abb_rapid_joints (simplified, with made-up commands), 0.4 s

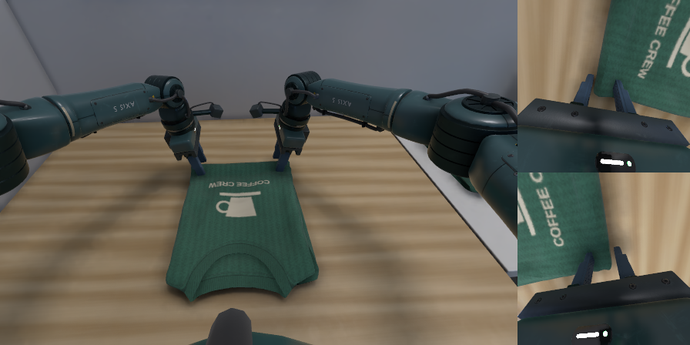R joints 87 16 -98 51 -81 71 -58, 625 -106 37, 9 18 -98, 100 2 9, 37. L joints 89 14 -104 48 -73 70 -60, 627 96 38, 7 -19 -98, -100 1 -7, 37. Torso joints 349. Base. Head -5 42. Camera 112 -7 464, 74 -7 -67, -9 -100 0
T_ROB_R: MoveAbsJ [86.9,16.3,-97.8,51.3,-81.1,71.4,-57.9], v10, fine, tool0;
T_ROB_R: g_MoveTo 37.2;
T_ROB_L: MoveAbsJ [89.4,13.5,-104.2,47.9,-73.4,69.7,-59.6], v10, fine, tool0;
T_ROB_L: g_MoveTo 36.8;
Set_torso [348.9];
Set_base [0.0,0.0,0.0];
Set_head [-5.1,42.0];

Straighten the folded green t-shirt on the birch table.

T_ROB_R: MoveAbsJ [87.0,15.9,-98.2,50.5,-84.3,66.2,-58.1], v80, fine, tool0;
T_ROB_R: g_MoveTo 39.6;
T_ROB_L: MoveAbsJ [89.5,13.3,-104.7,47.6,-76.6,64.1,-59.5], v80, fine, tool0;
T_ROB_L: g_MoveTo 39.7;
Set_base [0.1,0.0,0.0];
